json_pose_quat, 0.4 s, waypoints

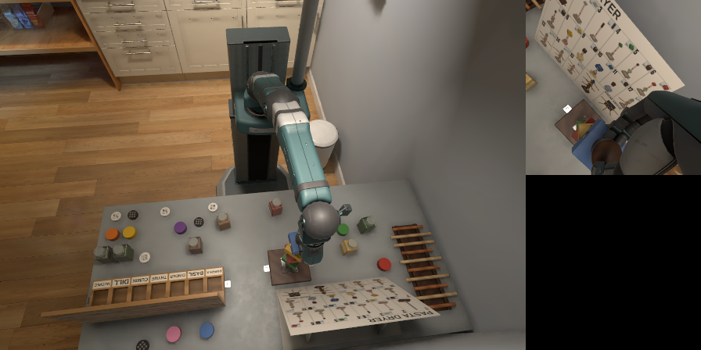R 665 51 351, -60 -6 -80, 79 7 -61, 28, tips 15 26 124, 22 67 125, 4 71 125. Base. Camera 895 -116 1115, -50 9 -86, 12 99 3
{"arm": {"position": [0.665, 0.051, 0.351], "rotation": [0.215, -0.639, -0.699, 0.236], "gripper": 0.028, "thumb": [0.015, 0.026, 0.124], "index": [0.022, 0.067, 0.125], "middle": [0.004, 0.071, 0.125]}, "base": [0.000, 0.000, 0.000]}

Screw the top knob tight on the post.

{"arm": {"position": [0.665, 0.045, 0.350], "rotation": [0.293, -0.877, -0.361, 0.121], "gripper": 0.013, "thumb": [0.015, 0.037, 0.121], "index": [0.021, 0.058, 0.123], "middle": [0.004, 0.068, 0.124]}}
